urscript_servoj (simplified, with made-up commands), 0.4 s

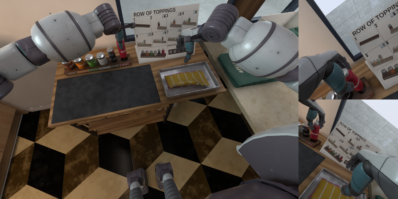R joints 52 62 -33 127 42 -79 48, 627 -299 956, 0 -1 -100, 100 0 0, 63, tips 22 16 154, 34 100 155, 10 100 155. L joints 93 30 -81 95 34 -73 70, 828 23 922, 9 0 -100, -100 -1 -9, 39, tips 22 -28 153, 34 -88 154, 9 -88 154. Torso joints 480. Base. Camera 178 -13 1421, 43 -10 -90, -21 -98 0
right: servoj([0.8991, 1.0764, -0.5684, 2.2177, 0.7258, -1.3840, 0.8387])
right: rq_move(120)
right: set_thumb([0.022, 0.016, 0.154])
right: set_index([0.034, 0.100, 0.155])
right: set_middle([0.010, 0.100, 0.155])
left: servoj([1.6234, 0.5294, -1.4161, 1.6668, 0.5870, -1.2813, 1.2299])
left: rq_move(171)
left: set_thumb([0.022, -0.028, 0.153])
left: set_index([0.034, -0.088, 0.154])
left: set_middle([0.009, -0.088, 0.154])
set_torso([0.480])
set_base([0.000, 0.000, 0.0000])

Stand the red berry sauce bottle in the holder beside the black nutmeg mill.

right: servoj([0.8976, 1.0761, -0.5693, 2.2177, 0.7248, -1.3835, 0.8392])
left: servoj([1.6106, 0.5293, -1.4222, 1.6612, 0.5723, -1.2657, 1.2363])
left: rq_move(203)
left: set_thumb([0.023, -0.045, 0.149])
left: set_index([0.033, -0.080, 0.153])
left: set_middle([0.009, -0.079, 0.151])
set_base([0.000, 0.000, -0.0002])
